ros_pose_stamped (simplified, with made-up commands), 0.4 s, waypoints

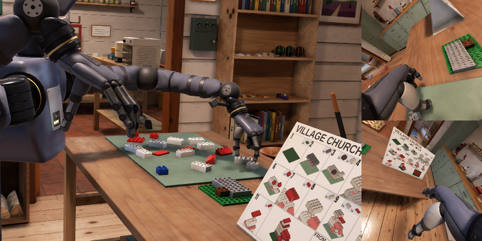R 331 -500 1109, 0 0 -100, 100 0 0, 96, tips 15 -12 123, 21 106 124, 4 106 125, -13 107 122, -28 104 102. L 687 246 878, -1 0 -100, -73 68 0, 38, tips 15 -10 124, 15 -83 125, 7 -43 74, -10 -41 65, -21 -39 59. Base. Camera 485 -1348 1295, -1 98 -19, 100 2 5
right_pose: {position: {x: 0.3306, y: -0.5000, z: 1.1087}, orientation: {x: 0.707, y: 0.707, z: 0.000, w: 0.000}}
right_gripper: {position: 0.0960}
right_thumb: {thumb_x: 0.0150, thumb_y: -0.0121, thumb_z: 0.1231}
right_index: {index_x: 0.0211, index_y: 0.1057, index_z: 0.1242}
right_middle: {middle_x: 0.0040, middle_y: 0.1063, middle_z: 0.1253}
right_ring: {ring_x: -0.0125, ring_y: 0.1067, ring_z: 0.1216}
right_little: {little_x: -0.0281, little_y: 0.1044, little_z: 0.1022}
left_pose: {position: {x: 0.6870, y: 0.2456, z: 0.8783}, orientation: {x: 0.397, y: -0.918, z: 0.000, w: 0.003}}
left_gripper: {position: 0.0383}
left_thumb: {thumb_x: 0.0151, thumb_y: -0.0098, thumb_z: 0.1242}
left_index: {index_x: 0.0150, index_y: -0.0829, index_z: 0.1253}
left_middle: {middle_x: 0.0067, middle_y: -0.0433, middle_z: 0.0736}
left_ring: {ring_x: -0.0100, ring_y: -0.0406, ring_z: 0.0648}
left_little: {little_x: -0.0214, little_y: -0.0387, little_z: 0.0592}
base: {forward: 0.0000, left: 0.0000, turn_left: 0.000}

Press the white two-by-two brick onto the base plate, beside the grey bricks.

right_pose: {position: {x: 0.3306, y: -0.5001, z: 1.1087}, orientation: {x: 0.707, y: 0.707, z: 0.000, w: 0.000}}
left_pose: {position: {x: 0.7219, y: 0.3312, z: 0.8695}, orientation: {x: 0.459, y: -0.888, z: 0.000, w: 0.002}}
left_gripper: {position: 0.0387}
left_thumb: {thumb_x: 0.0151, thumb_y: -0.0093, thumb_z: 0.1240}
left_index: {index_x: 0.0151, index_y: -0.0840, index_z: 0.1252}
left_middle: {middle_x: 0.0057, middle_y: -0.0433, middle_z: 0.0746}
left_ring: {ring_x: -0.0100, ring_y: -0.0406, ring_z: 0.0658}
left_little: {little_x: -0.0213, little_y: -0.0388, little_z: 0.0595}
base: {forward: 0.0002, left: 0.0000, turn_left: 0.000}
